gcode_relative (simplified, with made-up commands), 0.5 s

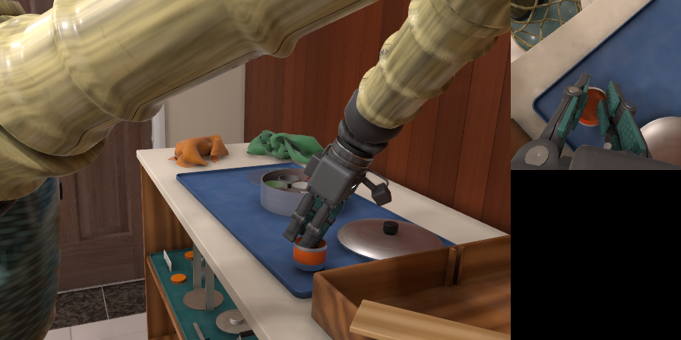R 548 -170 66, -19 38 -90, 91 42 -1, 25. Camera 67 -747 386, 53 80 -28, 84 -54 3

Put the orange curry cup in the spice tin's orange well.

G91 G1 X36.1 Y38.6 Z56.2 A-0.3 B0.1 C-5.6 S24.6
